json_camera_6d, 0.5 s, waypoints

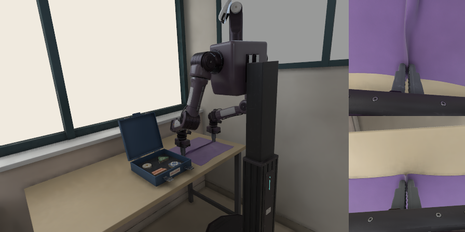R 331 205 1624, 7 97 24, 69 12 -71, 3. L 63 280 1393, 7 97 24, 69 13 -71, 5. Base. Camera 612, -7 -97 -23
{"right": {"position": [0.331, 0.205, 1.624], "rotation": [0.719, -0.215, 0.661, 0.691, 0.120, -0.712], "gripper": 0.003}, "left": {"position": [0.063, 0.280, 1.393], "rotation": [0.720, -0.215, 0.659, 0.690, 0.125, -0.713], "gripper": 0.005}, "base": [0.000, 0.000, 0.000]}

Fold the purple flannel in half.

{"right": {"position": [0.307, 0.136, 1.621], "rotation": [0.688, -0.229, 0.689, 0.724, 0.140, -0.676], "gripper": 0.005}, "left": {"position": [0.058, 0.213, 1.374], "rotation": [0.689, -0.242, 0.683, 0.722, 0.142, -0.677], "gripper": 0.000}, "base": [0.000, 0.000, 0.000]}
